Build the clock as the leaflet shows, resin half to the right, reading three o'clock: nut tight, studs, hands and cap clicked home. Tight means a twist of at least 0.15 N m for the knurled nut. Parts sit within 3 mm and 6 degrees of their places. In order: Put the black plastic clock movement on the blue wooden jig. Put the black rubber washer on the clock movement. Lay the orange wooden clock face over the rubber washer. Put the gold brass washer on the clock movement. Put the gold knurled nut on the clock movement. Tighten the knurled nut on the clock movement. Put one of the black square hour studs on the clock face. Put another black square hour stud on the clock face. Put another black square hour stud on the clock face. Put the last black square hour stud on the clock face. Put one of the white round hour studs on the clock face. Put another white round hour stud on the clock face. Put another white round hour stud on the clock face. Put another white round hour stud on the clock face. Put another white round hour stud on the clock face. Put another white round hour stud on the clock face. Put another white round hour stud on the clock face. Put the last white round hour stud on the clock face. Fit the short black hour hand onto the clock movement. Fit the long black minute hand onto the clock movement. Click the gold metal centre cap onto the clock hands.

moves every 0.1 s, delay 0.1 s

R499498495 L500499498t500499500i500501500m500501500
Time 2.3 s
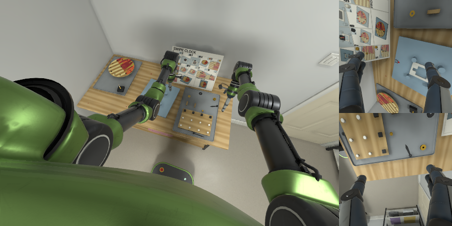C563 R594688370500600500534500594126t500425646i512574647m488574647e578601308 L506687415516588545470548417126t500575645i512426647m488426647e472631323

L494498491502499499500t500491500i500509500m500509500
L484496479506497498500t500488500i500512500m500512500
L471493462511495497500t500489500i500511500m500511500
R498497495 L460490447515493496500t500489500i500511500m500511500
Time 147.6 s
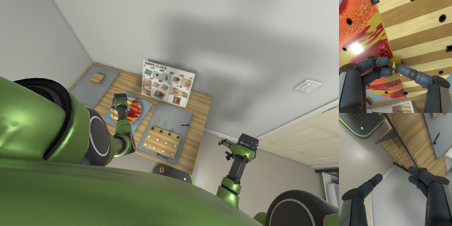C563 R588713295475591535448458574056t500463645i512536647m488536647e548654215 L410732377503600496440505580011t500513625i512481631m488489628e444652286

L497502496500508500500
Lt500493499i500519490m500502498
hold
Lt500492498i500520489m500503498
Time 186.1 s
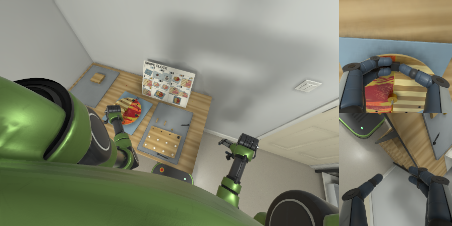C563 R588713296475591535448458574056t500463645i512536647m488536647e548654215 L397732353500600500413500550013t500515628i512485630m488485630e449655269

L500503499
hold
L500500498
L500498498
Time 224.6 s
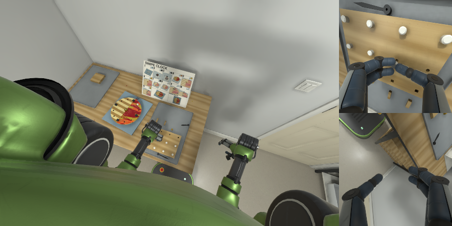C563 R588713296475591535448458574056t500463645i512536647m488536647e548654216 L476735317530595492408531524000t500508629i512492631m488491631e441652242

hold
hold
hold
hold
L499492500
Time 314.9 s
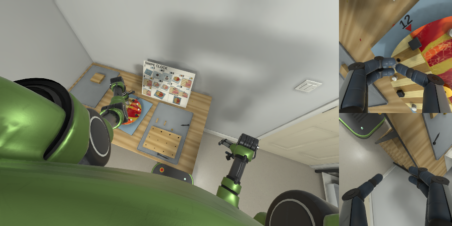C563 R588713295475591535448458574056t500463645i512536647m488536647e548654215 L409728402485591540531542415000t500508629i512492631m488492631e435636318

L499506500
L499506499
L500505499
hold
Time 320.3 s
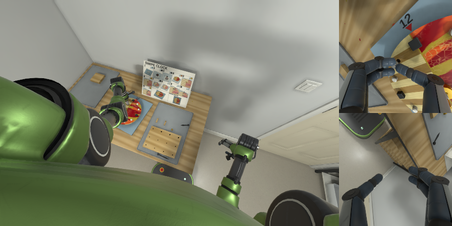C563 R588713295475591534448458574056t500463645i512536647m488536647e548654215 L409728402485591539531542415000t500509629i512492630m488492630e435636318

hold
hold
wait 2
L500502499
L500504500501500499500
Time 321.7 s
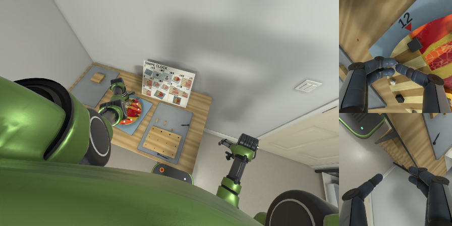C563 R588713295475591535448458574056t500463645i512536647m488536647e548654215 L409731402486591540531542415000t500509629i512492630m488492630e434634320

hold
hold
L500501498
L500503498
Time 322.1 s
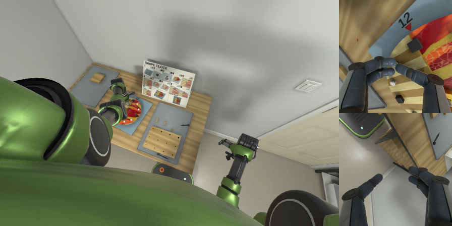C563 R588713295475591534448458574056t500463645i512536647m488536647e549654215 L409731402486591540531542415000t500508629i512492630m488492630e434634320

L500505498
L501505499
hold
hold
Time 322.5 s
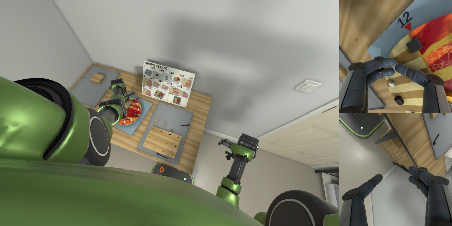C563 R588713295475591535448458574056t500463645i512536647m488536647e548654215 L409732402486590540531543415000t500509629i512492630m488492630e433633322

L501500499
L500497499
L500496499
L500495499
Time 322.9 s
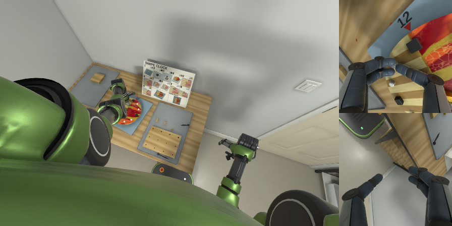C563 R588713296475591534448458574056t500463645i512536647m488536647e548654215 L409732402486591540531542415000t500509629i512492630m488492630e434633322

hold
hold
hold
hold
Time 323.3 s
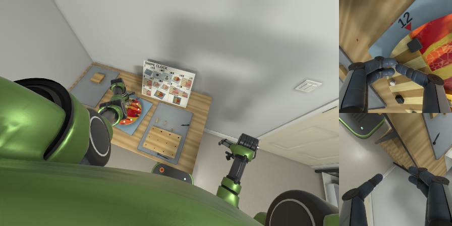C563 R588713295475591534448458574056t500463645i512536647m488536647e548654215 L409731402486591540531542415000t500509629i512492630m488492630e434634321

hold
hold
hold
L501497498
hold
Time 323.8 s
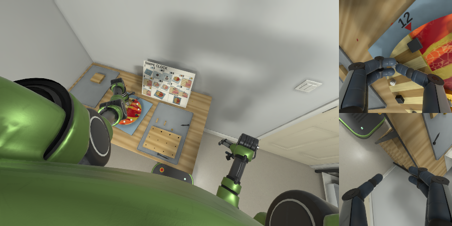C563 R588713295475591534448458574056t500463645i512536647m488536647e548654215 L409731402486591540531542415000t500509629i512492630m488492630e434634321

L501499498
L501502499
L500504499
L500504499
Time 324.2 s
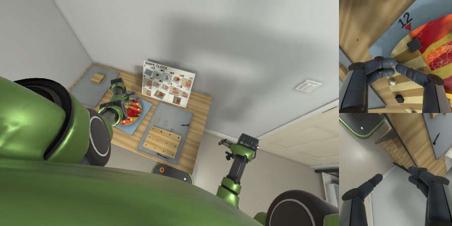C563 R588713295475591534448458574056t500463645i512536647m488536647e548654215 L409731402486591540531542415000t500509629i512492630m488492630e434634320

L500504499
L500504499
hold
hold
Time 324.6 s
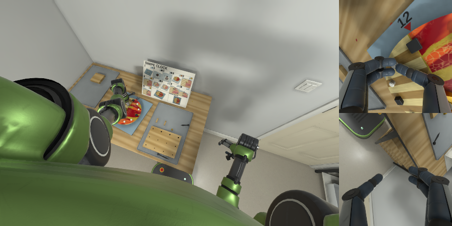C563 R588713295475591535448458574056t500463645i512536647m488536647e548654215 L409732402486590540531543415000t500509629i512492630m488492630e433633322

L500500499
L500497498
L500496498
L500495499
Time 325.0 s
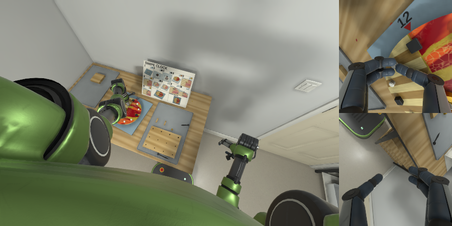C563 R588713296475591535448458574056t500463645i512536647m488536647e548654215 L409732402486590540531543415000t500509628i512492630m488492630e433633322

hold
hold
hold
hold
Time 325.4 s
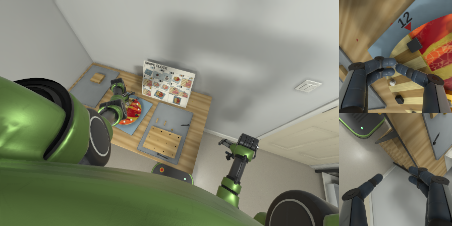C563 R588713295475591534448458574056t500463645i512536647m488536647e548654215 L409731402486591540531542415000t500509629i512492630m488492630e434634321

hold
hold
hold
hold
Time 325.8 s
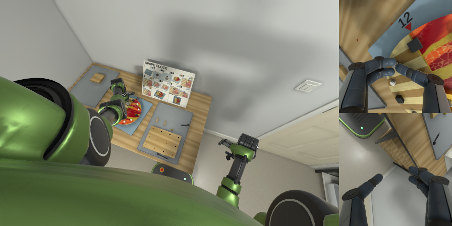C563 R588713295475591534448458574056t500463645i512536647m488536647e548654215 L409731402486591540531542415000t500509629i512492630m488492630e434634321

L501500498
hold
hold
hold
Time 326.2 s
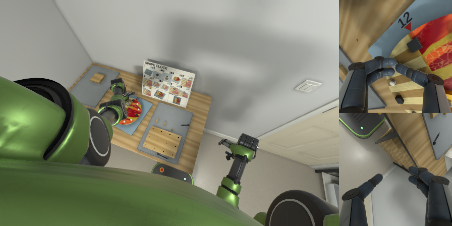C563 R588713295475591534448458574056t500463645i512536647m488536647e548654215 L409731402486591540531542415000t500509629i512492630m488492630e434634321

L500499499
hold
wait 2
Lt500503500i500497500m500497500
Lt500509501i500491501m500491501
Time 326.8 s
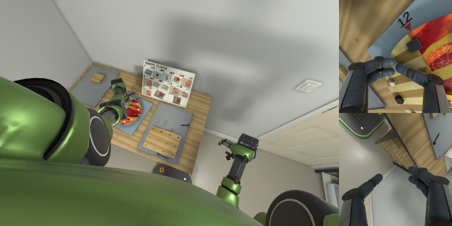C563 R588713295475591534448458574056t500463645i512536647m488536647e548654215 L409731402486591540531542415000t500509629i512492630m488492630e434634321

Lt500514501i500486501m500487501
Li500487501m500487501
Lt500509501i500489500m500489500
Lt500507501i500493500m500492499
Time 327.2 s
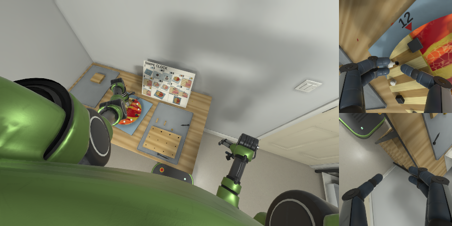C563 R588713295475591535448458574056t500463645i512536647m488536647e548654215 L409731402486590540531543415022t500519628i512480631m488480631e434634321

Lt500507501i500495499
hold
Lt500507502i500499500m500499500
L501500497i500501500m500501500
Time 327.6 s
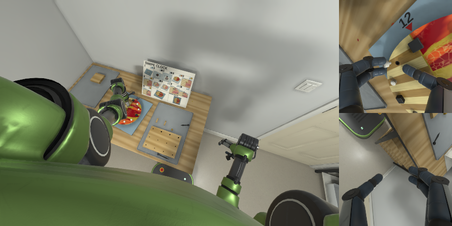C563 R588713295475591535448458574056t500463645i512536647m488536647e548654215 L408731402486590540531543415031t500522628i512474630m488474630e434634321

L501498497t500506503m500502500
L501495497i500502500m500503500
L501488497t500505503i500503500
L501482497m500503500
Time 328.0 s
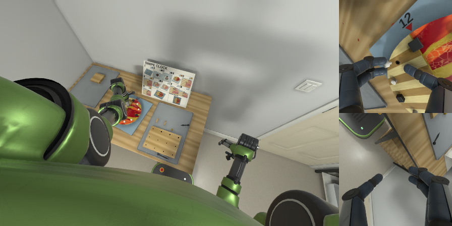C563 R588713295475591534448458574056t500463645i512536647m488536647e548654215 L409730402486591540531542415033t500526630i512476630m488476630e434634320

L501478498t500500501i500502501
L501478498t500496499
L501484499i500501501
Lt500496499i500501500m500501501
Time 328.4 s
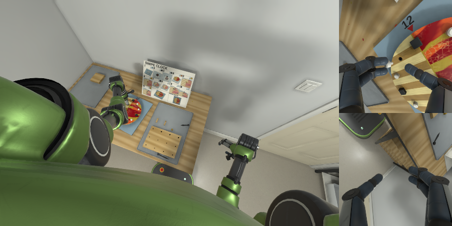C563 R588713295475591534448458574056t500463645i512536647m488536647e548654215 L409724402486591540531542415031t500526631i512478631m488478630e435637317

Lt500498499
hold
hold
L500498499499493500500i500501500m500501500
